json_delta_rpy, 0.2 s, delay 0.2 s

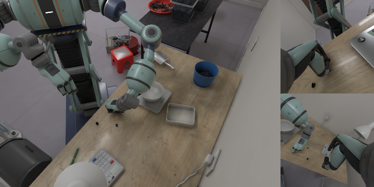R 518 54 284, 0 0 -100, 76 65 0, 14, tips 17 26 106, 17 68 108, 6 43 74, -10 40 66. L 475 217 -1, -1 -2 -100, 67 74 -2, 1, tips 18 -34 106, 19 -56 108, 6 -45 64, -10 -42 57. Camera 1041 231 866, -60 13 -79, 22 97 -1

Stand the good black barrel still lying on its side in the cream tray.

{"left": {"position": {"x": 0.6, "y": -0.1, "z": 0.1}, "rotation": {"roll": -0.4, "pitch": 0.2, "yaw": 0.1}, "grip": 0.00}}
